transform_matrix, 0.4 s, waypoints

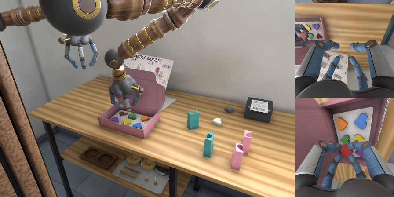R 509 -35 904, 31 5 -95, -60 78 -15, 36, tips 0 -27 178, 27 0 179, 0 29 178, -27 0 178. L 513 234 1083, -1 0 -100, -72 69 1, 53, tips 0 36 179, 36 0 179, 0 -36 178, -37 0 179. Base. Camera -242 -589 1425, 76 44 -47, 48 -87 -4
right matrix: -0.735 -0.605 0.306 0.509 -0.621 0.782 0.054 -0.035 -0.272 -0.150 -0.950 0.904; gripper: 0.036; thumb: 0.000 -0.027 0.178; index: 0.027 0.000 0.179; middle: 0.000 0.029 0.178; ring: -0.027 0.000 0.178
left matrix: -0.693 -0.721 -0.007 0.513 -0.721 0.693 0.001 0.234 0.004 0.006 -1.000 1.083; gripper: 0.053; thumb: 0.000 0.036 0.179; index: 0.036 0.000 0.179; middle: 0.000 -0.036 0.178; ring: -0.037 0.000 0.179
base: 0.000 0.000 0.000

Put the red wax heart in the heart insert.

right matrix: -0.642 -0.693 0.326 0.534 -0.717 0.694 0.065 0.027 -0.272 -0.192 -0.943 0.896; gripper: 0.022; thumb: 0.000 -0.018 0.174; index: 0.013 0.000 0.172; middle: 0.000 0.016 0.172; ring: -0.014 0.000 0.172
left matrix: -0.693 -0.721 -0.006 0.513 -0.721 0.693 0.001 0.234 0.004 0.005 -1.000 1.083; gripper: 0.054; index: 0.036 0.000 0.178; middle: 0.000 -0.036 0.179
